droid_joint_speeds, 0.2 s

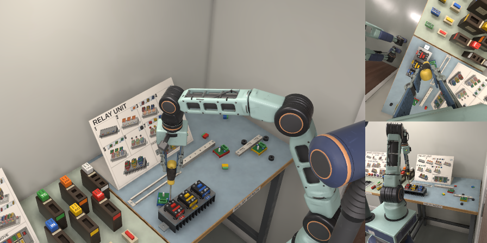R joints -14 23 16 84 -7 75 -107, 492 222 269, 0 -1 -100, 66 75 -1, 31. Torso joints 366. Base. Camera -337 883 1382, 58 -49 -65, -62 -78 4

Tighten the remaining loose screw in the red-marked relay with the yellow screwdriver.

[-0.22, -0.02, -0.30, 0.00, 0.13, 0.01, 1.77, 0.84, 0.000, 0.000, 0.000, 0.00]
